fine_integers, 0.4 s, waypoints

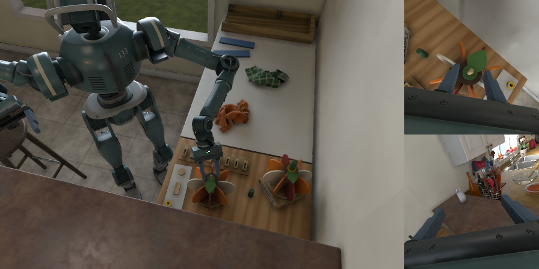R 399 -333 1367, 99 7 -9, 6 -99 -15, 110. L 576 162 976, 57 -17 -81, -28 -96 0, 47. Base. Camera 1001 -129 1967, -50 30 -81, 52 85 0
39946,-33277,136665,-22112,825,-20114,11000,57623,16242,97567,28756,-4031,9359,4722,0,0,0

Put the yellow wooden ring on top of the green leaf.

39924,-33259,136682,-22111,825,-20113,11000,55055,11370,99719,28514,-4689,9306,5001,-11,0,3
